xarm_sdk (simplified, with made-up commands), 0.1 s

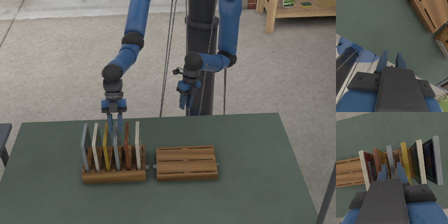R 753 24 216, 41 24 -88, 50 -86 0, 27. L 397 157 136, 19 -8 -98, 85 -49 20, 27. Base. Camera 1746 815 1303, -68 -38 -63, -47 88 -2
right.set_servo_cartesian([752.9, 24.4, 215.9, 179.8, -28.3, 30.3])
right.set_gripper_position(244)
left.set_servo_cartesian([396.7, 157.0, 136.0, 168.5, -1.6, 60.4])
left.set_gripper_position(242)
base.move(0.0, 0.0, 0.0)

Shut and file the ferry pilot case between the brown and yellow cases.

right.set_servo_cartesian([729.2, 10.2, 244.6, 179.9, -28.2, 30.3])
right.set_gripper_position(361)
left.set_servo_cartesian([396.3, 156.6, 136.3, 168.4, -1.6, 60.4])
